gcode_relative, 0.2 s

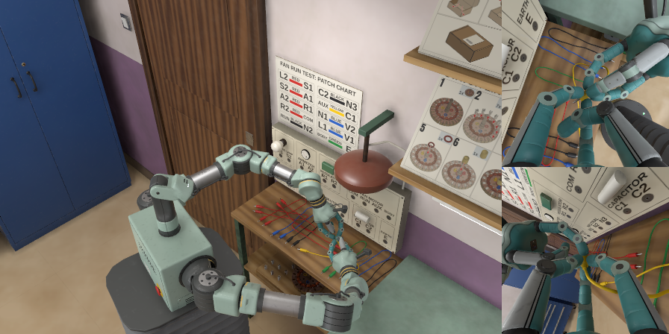R 599 -133 155, 43 90 -7, -3 -6 -100, 6, tips 0 -12 146, 9 5 146, -9 5 146. L 605 -113 164, 20 -43 -88, -51 -81 27, 18, tips 0 -28 100, 12 -5 145, -11 -4 144. Base. Camera -242 -1092 1551, 36 69 -63, 85 -51 -7

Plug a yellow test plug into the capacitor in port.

T1 G91 G1 X0.0 Y0.0 Z0.0 A0.0 B0.0 C0.0 S17.5
T2 G91 G1 X0.0 Y0.0 Z0.0 A0.0 B0.0 C0.0 S29.6
T2 M100 (thumb) 0.0 -1.1 1.4
T2 M100 (index) 16.8 -6.2 3.0
T2 M100 (middle) -16.1 -6.1 2.2
